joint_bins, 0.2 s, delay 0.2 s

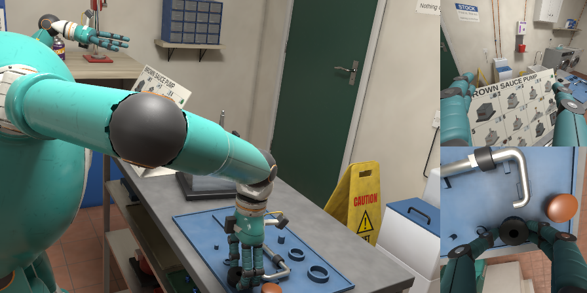R joints 79 89 -91 108 -86 65 -52, 396 -400 26, -1 1 -100, -7 -100 0, 44, tips 0 -32 146, 12 29 147, -12 30 147. L joints -9 46 72 134 -75 73 -102, 302 429 350, 90 -39 -17, -40 -92 -1, 126, tips 0 75 145, 12 -74 147, -12 -74 147. Torso joints 483. Base. Camera 36 -1004 559, 40 85 -35, 92 -39 10

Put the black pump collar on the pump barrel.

131 130 130 130 130 132 129 54 128 130 128 128 126 128 128 126 128 128 128 128 128 128 128 128 255 128 128 128 128 128 128 128 128 128 128 128 128 128
